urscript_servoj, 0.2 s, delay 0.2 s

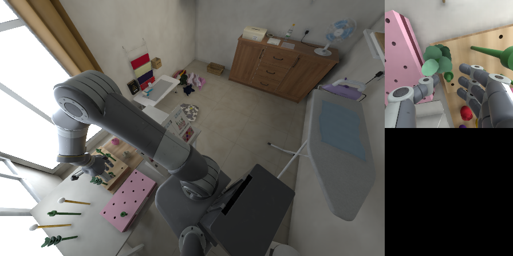R joints -20 42 19 105 -32 43 42, 498 310 916, -1 0 -100, 100 -3 -1, 40, tips 0 -33 176, 30 30 178, 0 31 179, -30 30 178. Torso joints 838. Base. Camera -9 106 1696, 41 -40 -82, -70 -71 0
servoj([-0.3573, 0.7317, 0.3237, 1.8270, -0.5506, 0.7497, 0.7284])
rq_move(188)
set_thumb([0.000, -0.033, 0.176])
set_index([0.030, 0.030, 0.178])
set_middle([0.000, 0.031, 0.179])
set_ring([-0.030, 0.030, 0.178])
set_torso([0.838])
set_base([0.000, 0.000, 0.0000])

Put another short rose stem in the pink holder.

servoj([-0.3672, 0.7588, 0.3116, 1.8222, -0.5532, 0.7207, 0.7457])
rq_move(220)
set_thumb([0.000, -0.020, 0.176])
set_index([0.030, 0.018, 0.178])
set_middle([0.000, 0.018, 0.179])
set_ring([-0.030, 0.018, 0.178])
set_base([0.000, 0.000, 0.0002])
